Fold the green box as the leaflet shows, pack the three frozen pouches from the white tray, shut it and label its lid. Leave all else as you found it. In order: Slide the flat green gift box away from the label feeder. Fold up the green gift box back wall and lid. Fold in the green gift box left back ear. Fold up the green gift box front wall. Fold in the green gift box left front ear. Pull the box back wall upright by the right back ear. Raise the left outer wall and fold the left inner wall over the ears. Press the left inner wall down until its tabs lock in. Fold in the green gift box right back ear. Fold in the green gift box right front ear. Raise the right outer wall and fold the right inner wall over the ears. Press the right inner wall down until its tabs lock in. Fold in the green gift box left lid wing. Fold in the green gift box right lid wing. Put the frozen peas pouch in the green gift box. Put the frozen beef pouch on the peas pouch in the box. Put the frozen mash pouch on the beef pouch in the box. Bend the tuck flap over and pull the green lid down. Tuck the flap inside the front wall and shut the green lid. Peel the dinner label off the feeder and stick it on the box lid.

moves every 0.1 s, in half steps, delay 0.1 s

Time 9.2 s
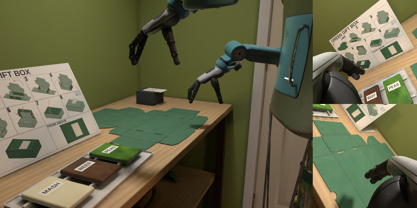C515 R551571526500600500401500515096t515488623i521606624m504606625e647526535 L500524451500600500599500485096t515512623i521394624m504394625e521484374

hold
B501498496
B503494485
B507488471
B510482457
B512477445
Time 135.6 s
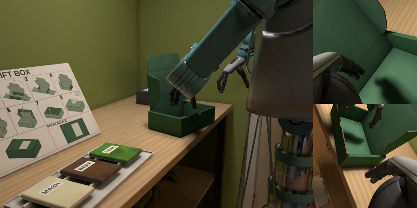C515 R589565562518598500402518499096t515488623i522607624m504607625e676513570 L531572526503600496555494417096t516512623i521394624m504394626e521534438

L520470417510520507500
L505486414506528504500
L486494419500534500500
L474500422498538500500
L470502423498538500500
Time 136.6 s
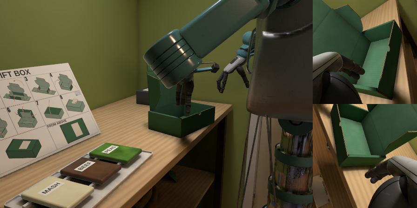C515 R589565562518598500402518499096t515488623i522607624m504607625e676513570 L526567490499600500509500400096t516512623i521394624m504394626e508518396

hold
L498500500
hold
R502500500
R502498498
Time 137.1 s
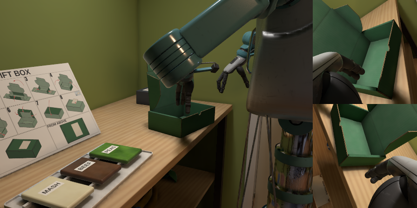C515 R589565562518598500402518499096t515488623i522607624m504607625e676513570 L526567491500600500509500400096t516512623i521394624m504394626e508518396

R502498496
hold
hold
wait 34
B500503500
B500513500
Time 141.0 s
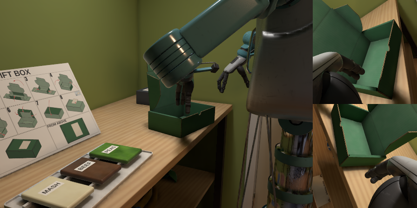C515 R590565562518598500402518499096t515488623i522607624m504607625e676513570 L526567491500600500509500400096t516512623i521394624m504394626e508518396

B500529500
R496498496500500500500 L496502496500500498500 B500542500
B499548500
B499544500
B500533500
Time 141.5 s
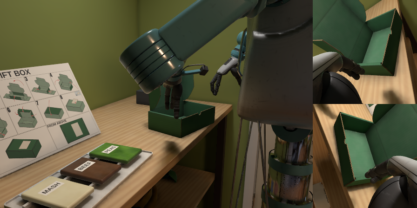C515 R578564546518598500402518499096t515488623i522607624m504607625e666513557 L514567475500600500509500400096t516512623i521394624m504394626e498518383

B500516500
hold
hold
hold
L498500498
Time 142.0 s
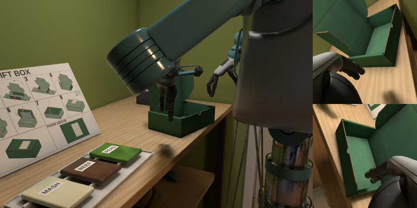C515 R575565542518598500402518499096t515488623i522607624m504607625e661513550 L511567471500600500509500400096t516512623i521394624m504394626e493518376

hold
hold
hold
hold
hold
